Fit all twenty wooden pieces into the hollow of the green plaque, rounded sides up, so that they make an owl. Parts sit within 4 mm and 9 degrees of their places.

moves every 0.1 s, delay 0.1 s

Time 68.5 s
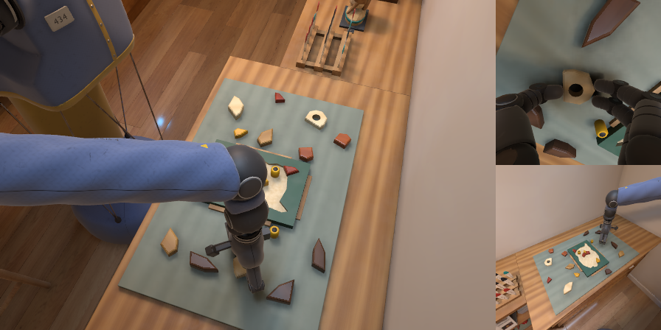C556 R500715324500600500471500596048t500464659i515534660m485534660e399588310

hold
hold
R499498501
hold
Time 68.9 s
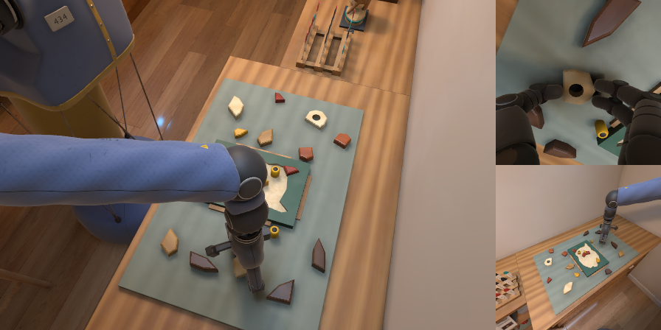C556 R501716324500600500471500596048t500464659i515534660m485534660e399589310

hold
R499498501
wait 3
Rt500504500i500496500m500496500
hold
Ri500496500
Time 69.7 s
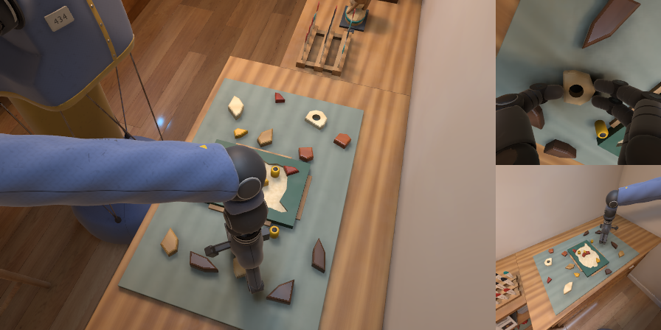C556 R500716324500600500471500596045t500466659i515533660m485533660e399588310

Rt500502499i500500499m500499499
Rt500504498i500499499m500497498
Rt500506498i500497499m500496498
R500497501t500507498i500496499m500495498
R500495501500499500500m500494498
R500493501t500507497
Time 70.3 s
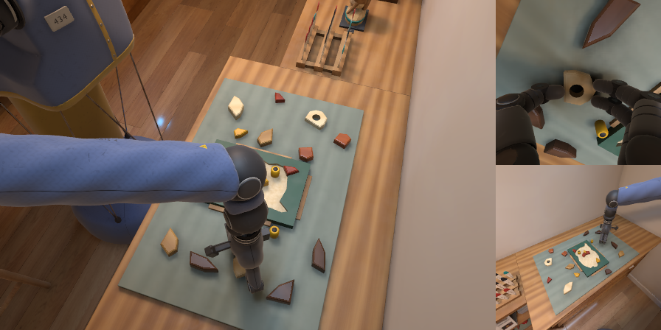C556 R500715324500600500471500596043t500467659i515532660m485533660e399588310

R499492502
R499492502
hold
hold
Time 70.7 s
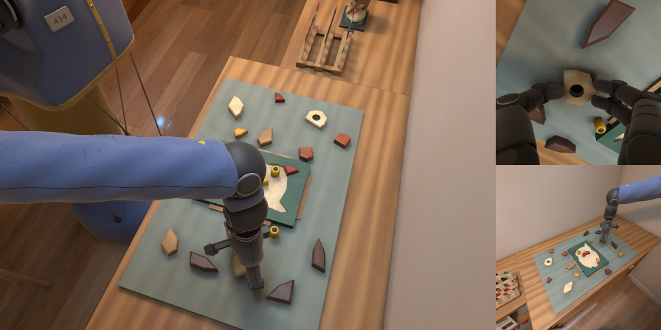C556 R500713324501600500470500595043t500467659i515532660m485533660e398587310

hold
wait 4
R500494501
R500489502
R501483505
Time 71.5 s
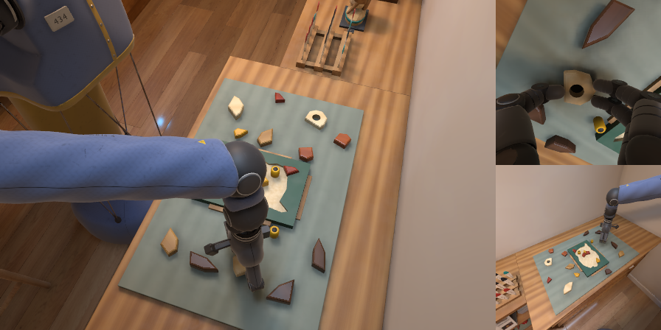C556 R500712324500600500470500595043t500467659i515532660m485533660e398587310

R502481509
R505482517499499501500e509490508
R507486527499498501500e514490511
R511492540500497500500e519495512
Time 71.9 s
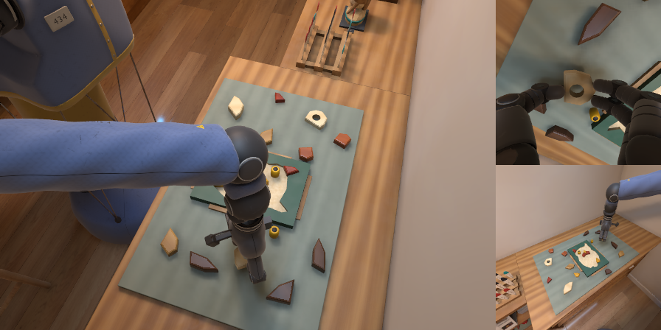C556 R501706328500600500469500595043t500467659i515532660m485533660e399583312

R514496548500497500500e523500513
R516498554500496500500e528500516
R516499556500496500500e530500518
R516499558500496500500e531501519
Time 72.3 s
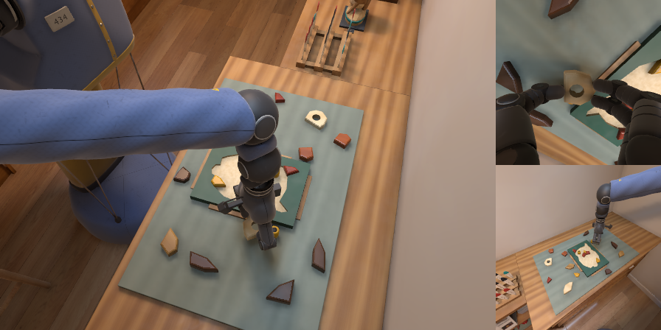C556 R507704346500600499465501594043t500467659i515532660m485533660e408581318

R516499557501496500500e531503520
R516499556501496500500e531502522
R515499554501496500500e530502523
R513499547500497500500
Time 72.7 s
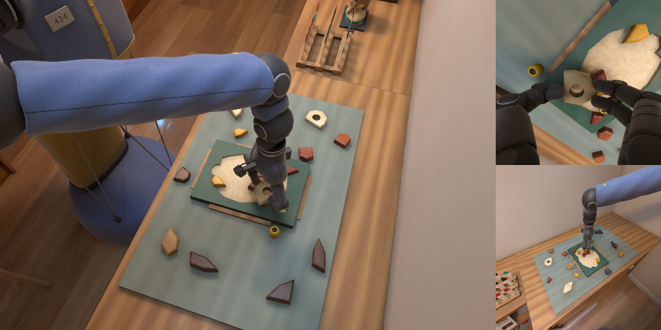C556 R514704369500600500460500592043t500467659i515532660m485533660e421580327

R510499537500498500500
R506499526
R503500516501499499500
R502499508
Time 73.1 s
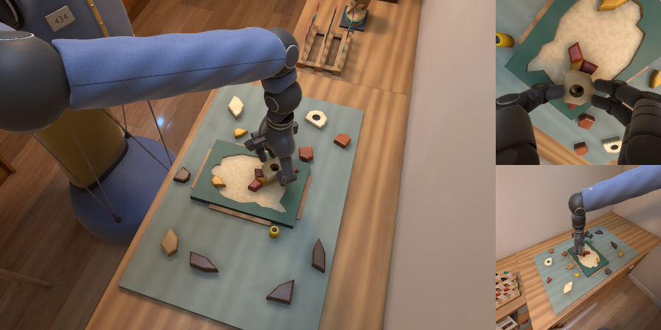C556 R518705385499600499457500590043t500467659i515532660m485533660e430580334

R500498503500499500500
R500498501
R500498501500500500500
hold
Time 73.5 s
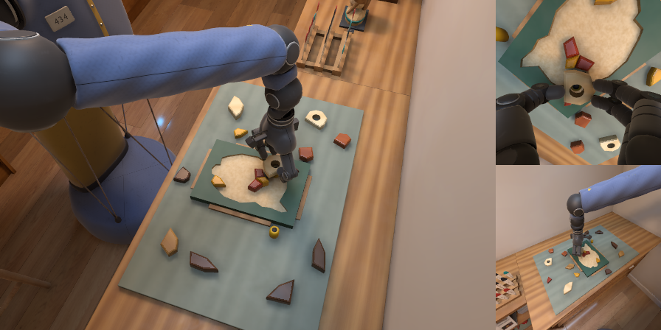C556 R519705387500600500456500590043t500467659i515532660m485533660e431580335

hold
R500499501
R500500501
R500501501
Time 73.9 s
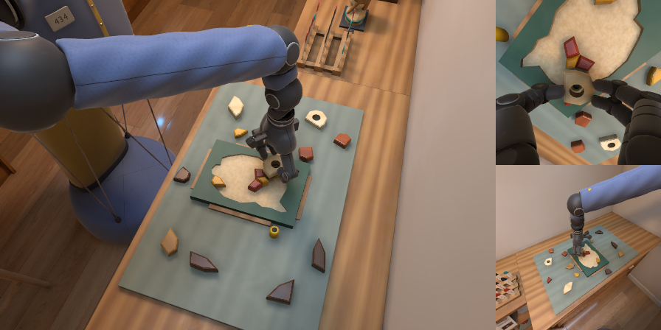C556 R519705387500600500456500590043t500467659i515532660m485533660e431581335

R500503501
R500504501
R499504501
R499504501
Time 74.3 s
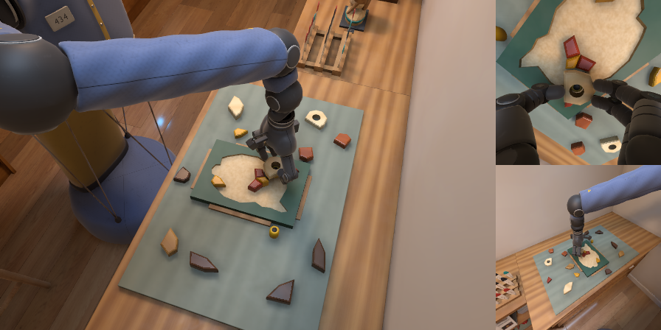C556 R519706387500600500456500590043t500467659i515532660m485533660e431582335

R499505501
R500505502
R500505502
R500504501
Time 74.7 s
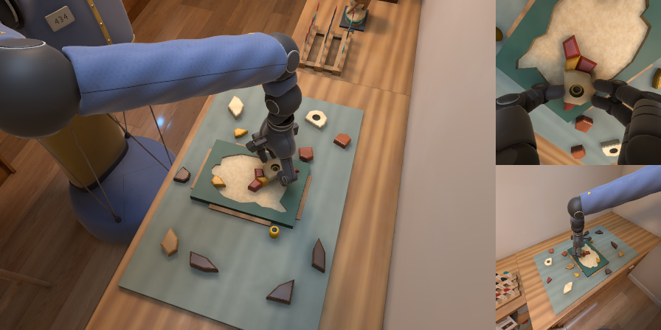C556 R519709387500600500456500590043t500467659i515532660m485533660e432583334

R499504501
R499504501e503504501
R500504501e503503501
R500503501e503504501
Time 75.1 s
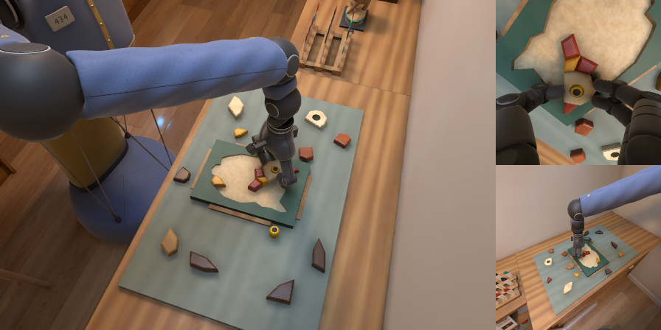C556 R519711387500600500456500590043t500467659i515532660m485533660e432584334

R499503502e502504500
R499502502
hold
hold
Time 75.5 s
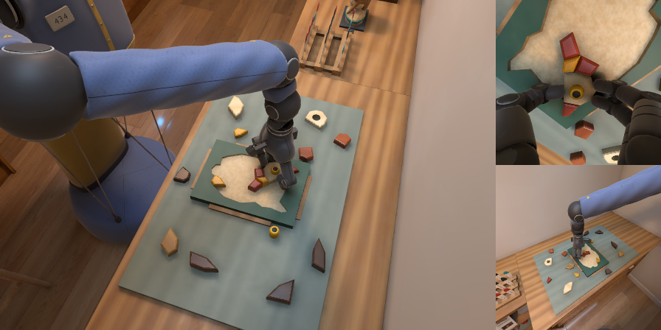C556 R519713387500600500456500590043t500467659i515532660m485533660e433585335

Rt500504498i500497499m500496499
Rt500501500i500499500m500499500
Rt500499500i500501500m500501500
Rt500497500i500503501m500503501
hold
Ri500501500m500501500
R500498501m500500499
R500494501
R500489501500501500500
R502487503500503500500
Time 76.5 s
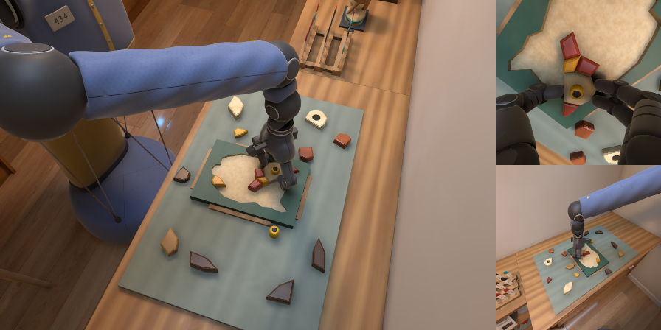C556 R519712387500600500456500590048t500464659i515534660m485534660e433585335

R506488505500507500500
R514490510499516500500
R522492515499525500500
R531495521500534500500e526513521
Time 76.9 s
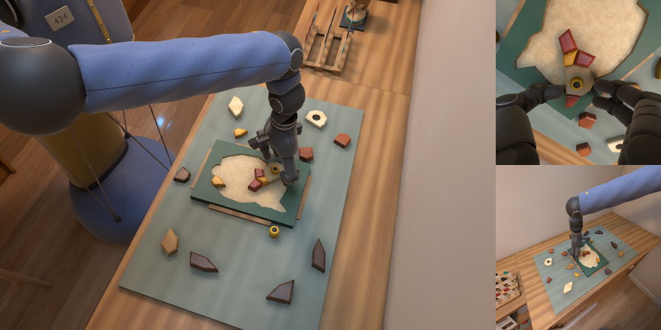C556 R522708388500600500467500594048t500464659i515534660m485535660e434584336

R538497524500542500500e530517526
R542499527499547500500e534523530
R544500528499549499500e535525533
R544499527499550499500e534523536
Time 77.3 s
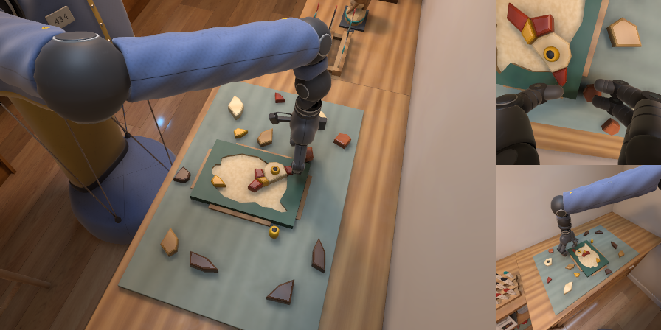C556 R537707397499600500523500597048t500464659i515534660m485535660e446590347

R542499527499549499500e532515541
R541501527499548499500e530499550
R541502526499546499500e528493555
R537502523499541499500e524502548
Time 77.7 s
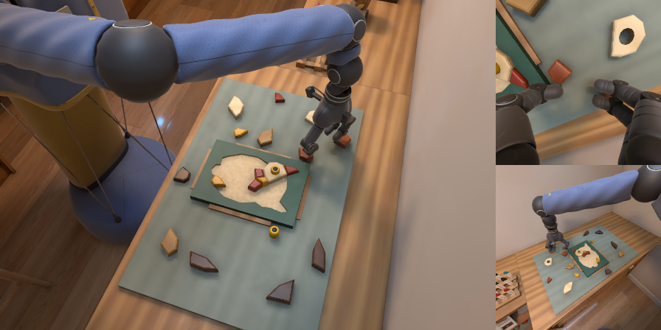C556 R555708408499600500581501558048t500464659i515534660m485535660e459595364

R529504518500532499500e519515534
R519505511500522499500e513516522
R511504507500514499500e508509515
R504501504
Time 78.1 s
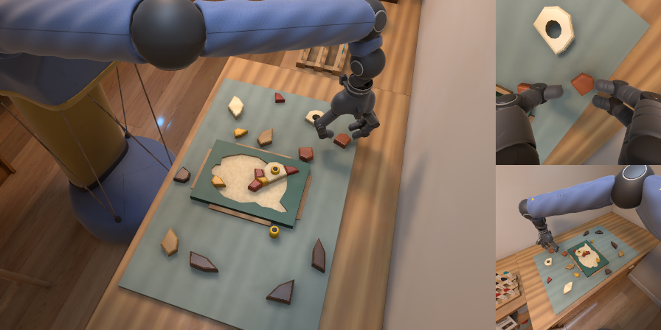C556 R568709416499600500599501513048t500464659i515534660m485535660e468597380

R501499502499502499500
hold
hold
R499501501
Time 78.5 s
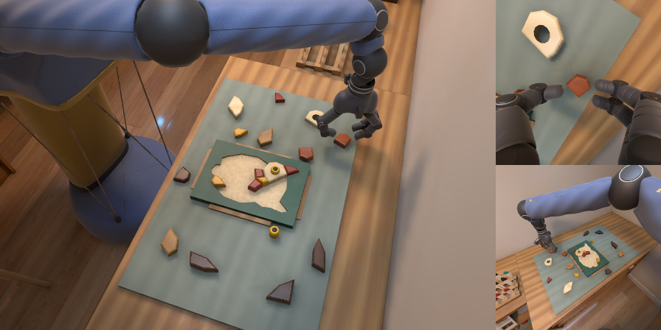C556 R569710417500600500600500507048t500464659i515534660m485535660e468597382

R498502500t500502500i500498500m500498500
R498505500500499500500i500499500
R498507500i500498500
R499509501t500503498i500497499m500497499
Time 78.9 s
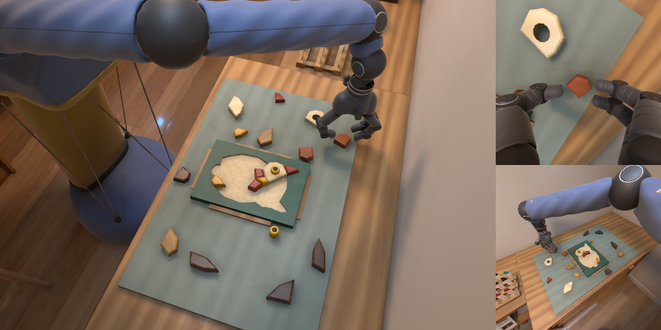C556 R569711416500600500600500508046t500465659i515533660m485534660e468598381

R499507501t500500499i500501500m500500499
R499505501i500501500m500501500
R499502501
hold
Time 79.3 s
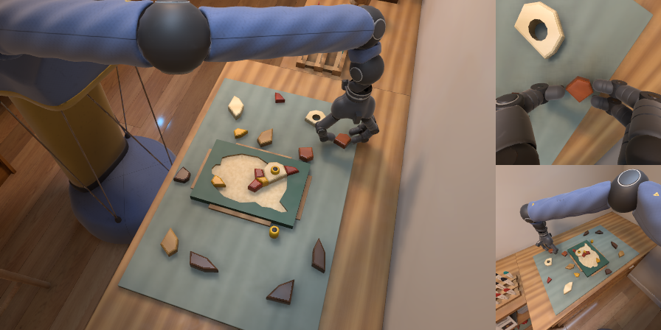C556 R569715416500600500600500508044t500466658i515533660m485532659e469600381

hold
Rt500505500i500496500m500496500
Rt500506500i500495500m500495500
hold
Rt500503500i500496500m500495500
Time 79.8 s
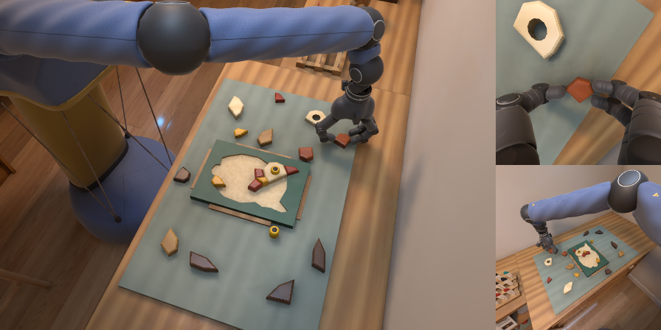C556 R569715416500600500600500508039t500469658i515530660m485531660e469600381

Rt500502499i500497499m500498499
Rt500507497i500494497m500494497
Rt500511495i500491496m500491496
R499497501
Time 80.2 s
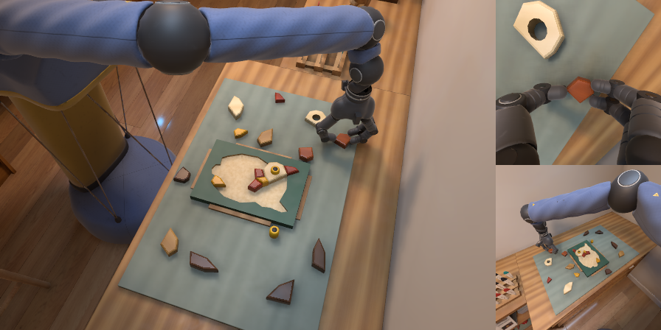C556 R569715416500600500600500508036t500470658i515529660m485529660e469600381

R499495501
R500492501
R500491502t500510496m500492497
Rt500509496i500492497
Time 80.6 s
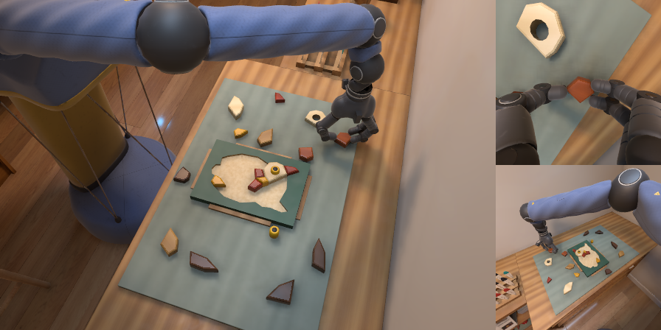C556 R569713416500600500600500508036t500470659i515529660m485529660e468599381

R499497502
R499499501m500493498
Ri500493497
R499498501t500508496
R499494501
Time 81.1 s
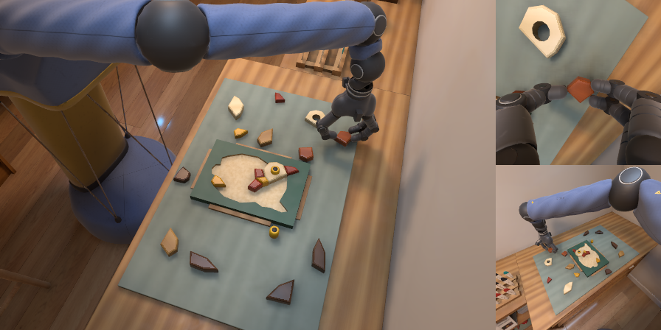C556 R569712416500600500600500508036t500470659i515529660m485529660e468599381

R499490501
R498485501500498500500
R496482500500494500500i500493498m500494498e496488500
R491482498500486500500e494485496
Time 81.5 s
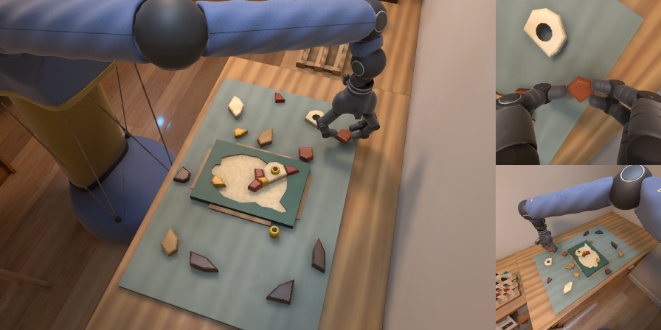C556 R569709416500600500600500509036t500470659i515529660m485529660e468597380

R485486495500479500500e491483491
R479493493500469500500e488482486
R474497491500462500500e486481483
R471499490500456501500e484480482
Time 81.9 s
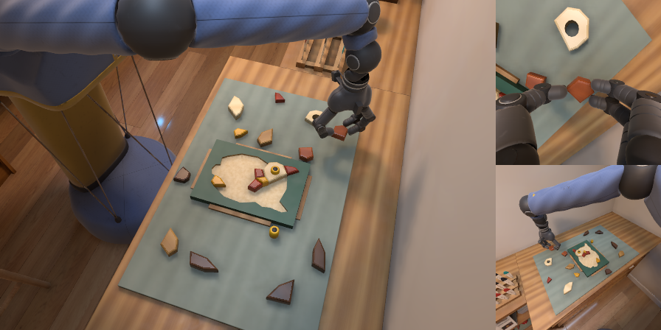C556 R563704414501600500593500538036t500471659i515529660m485529660e463588376

R469499489500454501500e484479484
R469498490500454501500e483477486
R469498490501454500500e482477486
R470498490501453500500e482477488
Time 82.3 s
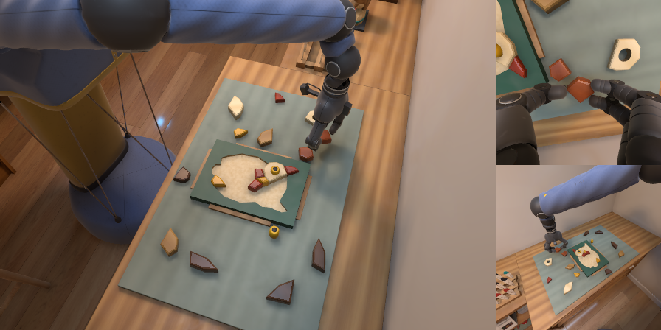C556 R551704409500600499551500586036t500471659i515529660m485529660e455578368

R469499489500453501500e483478491
R469499489500453501500e484478494
R470498489500453500500e483477494
R470498489500454500500e483477495
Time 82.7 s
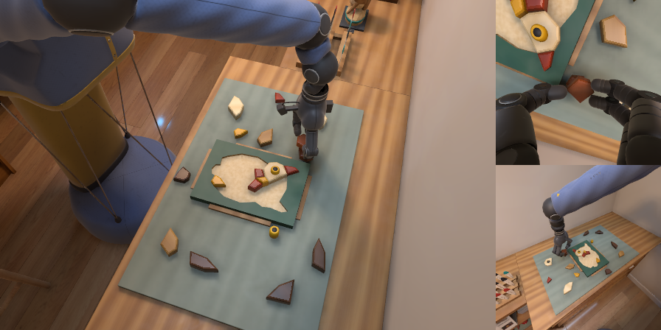C556 R538704404500600500485500599036t500471659i515529660m485529660e447567364

R469498490500454500500e484478497
R469499490500454501500e484479498
R470499490500454501500e484483496
R470500490500454501500e483498480
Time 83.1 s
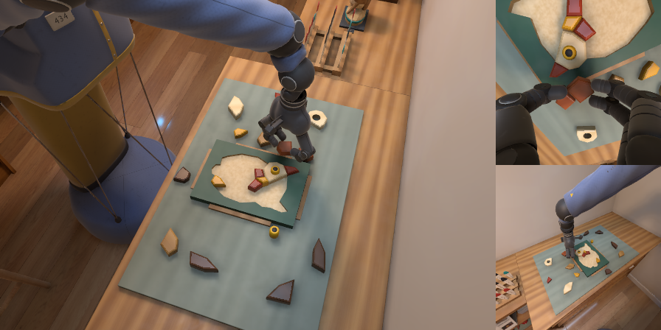C556 R525704399501600500426501568036t500471659i515529660m485529660e439556362

R471501490500456500500e483515463
R476503490500462500500e485523460
R481504493500469501500e489524467
R486504497500479501500e494519479
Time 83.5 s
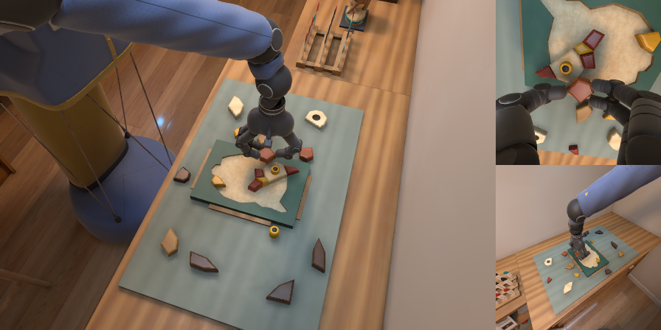C556 R514705395501600500401501512036t500471659i515529660m485529660e431558350

R492502500500488500500e497512487
R496500501500494500500e500507494
Re501505497
hold
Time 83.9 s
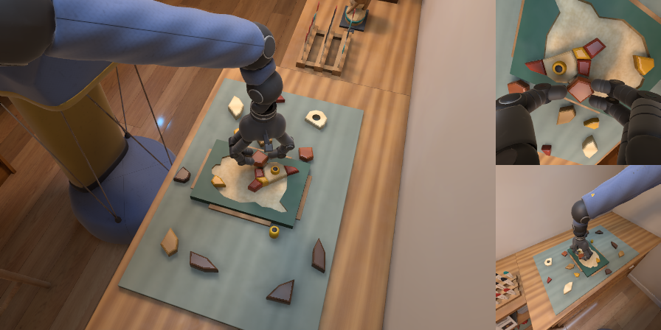C556 R510707393501600500401501490036t500471659i515529660m485529660e429563344

hold
hold
hold
R500500502e502507497
R500501502e503512494
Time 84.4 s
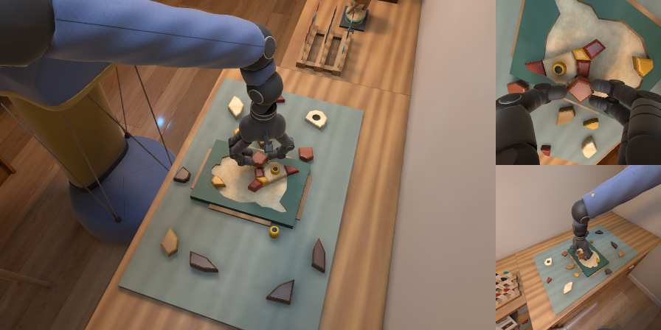C556 R510707393500600500401500490036t500471659i515529660m485529660e429563344

R500503501e503514493
R500504501e503514494
R499505501499500500500e503513495
R499505502e503511496
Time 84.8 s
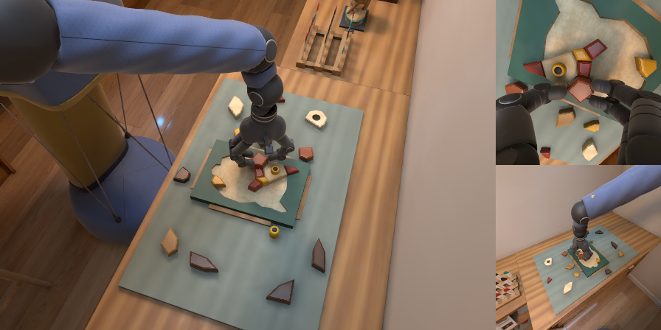C556 R510708393500600500401500490036t500471659i515529660m485529660e429567341

R499505502
R500504501
R500503501
R500501501
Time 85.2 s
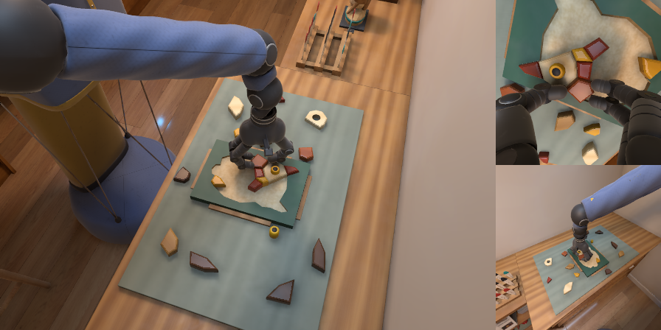C556 R510711393500600500401500490036t500471659i515529660m485529660e430570340

R500500501
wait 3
Rt500504498i500497499m500497499
Rt500501500i500499500m500499500
Rt500499500i500501500m500501500
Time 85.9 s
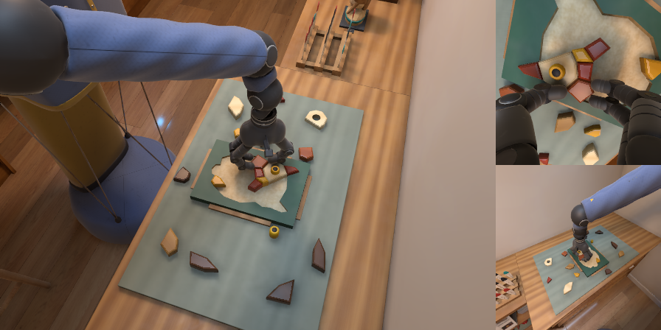C556 R510712393500600500401500490036t500471659i515529661m485529660e431571340

Rt500498500i500502500m500502500
hold
Rt500498500
R500497502
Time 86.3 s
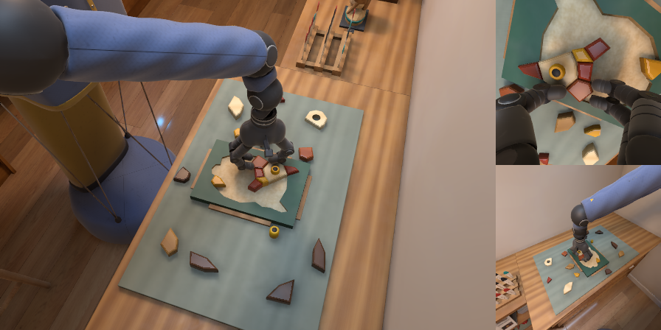C556 R510711393500600500401500490039t500469659i515530661m485530660e431571340

R500495502
R500493502500499500500
R499491503500497500500
R498490505500491500500
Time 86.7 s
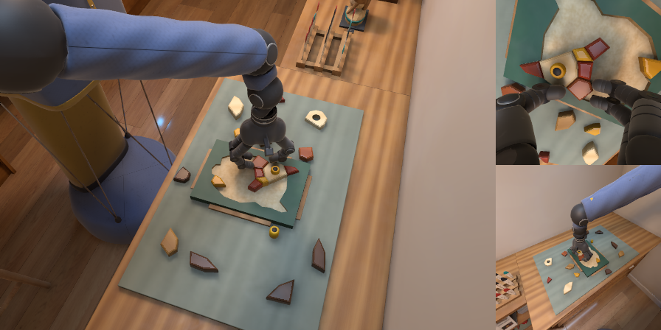C556 R510710393500600500401500490040t500468659i515531661m485531660e430570341

R496491510500483500500
R494494515500474500500
R492496519500466500500
R491498523500459500500e505499506
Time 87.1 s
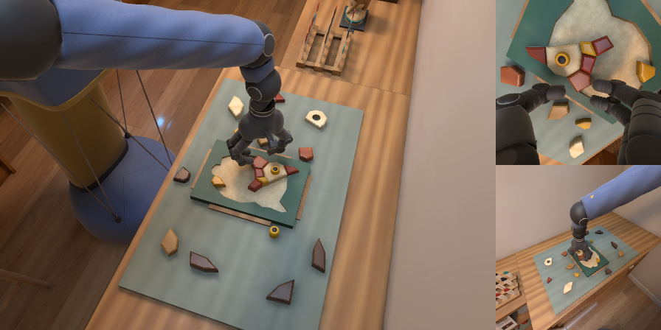C556 R509707397500600500406500467040t500468659i515531661m485531660e430566343

R490498525500455500500e506500505
R489499525500453500500e507495511
R489498525500453500500e506488516
R489499526500453500500e507488518
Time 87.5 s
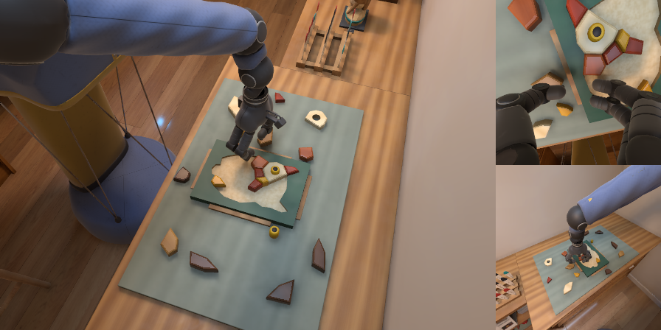C556 R505707406501600500443500418040t500468659i515531661m485531660e432563347

R490498526501453500500e506487518
R490499525500453500500
R489502524500454501500
R490503522500458501500
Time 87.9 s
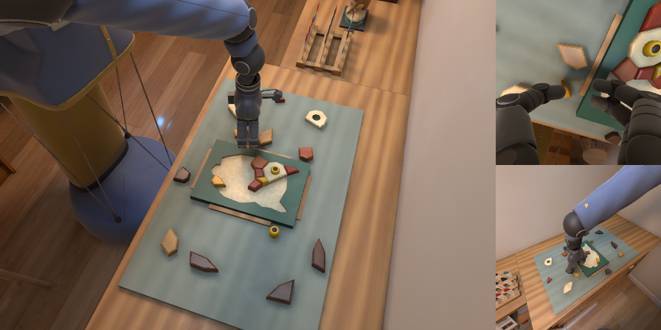C556 R501707416501600500508500400040t500468659i515531661m485531660e435557355

R492504519501465500500e507495515
R494505515501474500500
R496504510500483500500
R498503506500490500500
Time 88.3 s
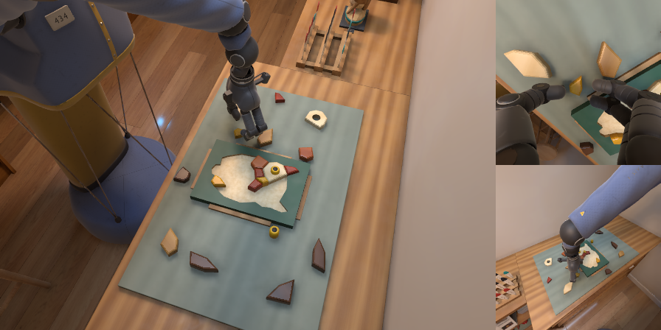C556 R497709424500600500557500418040t500468659i515531661m485531660e438553362

hold
R499499501
hold
hold
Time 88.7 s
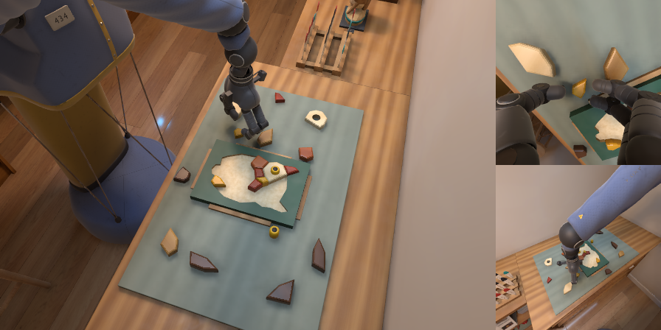C556 R497710425500600500564500423040t500468659i515531661m485531660e438554364

Rt500506500i500494500m500495500
hold
Rt500505500m500495500
Rt500502499i500498499m500498499
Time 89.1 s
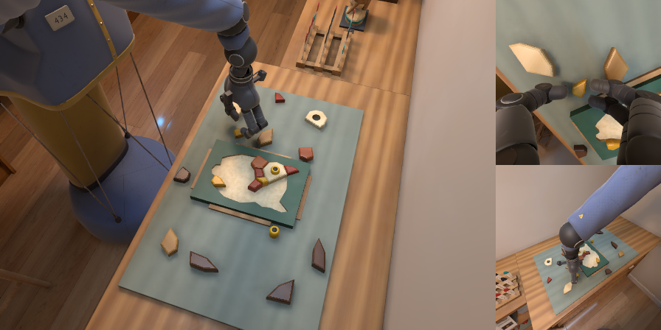C556 R497710425500600500564500423031t500473659i515526661m485527660e438554364

Rt500499500m500498500
Rt500499499i500497499m500498499
R499500501t500502498i500495498m500495498
R499501500500498500500t500501500i500500501m500499500
R499504499i500501501m500501501
R499507499500498500500
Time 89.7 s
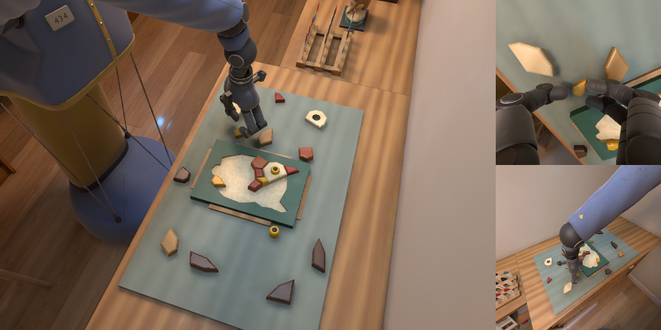C556 R497710425500600500564500423026t500474657i515522659m485522659e438554363

R499509500
R500509501i500501500
R500507502
R500504502
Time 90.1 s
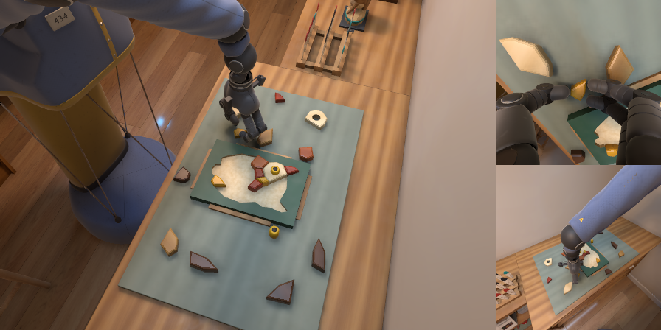C556 R497714424500600500566500425028t500474658i515524660m485525660e440556363

hold
R499500501
hold
hold
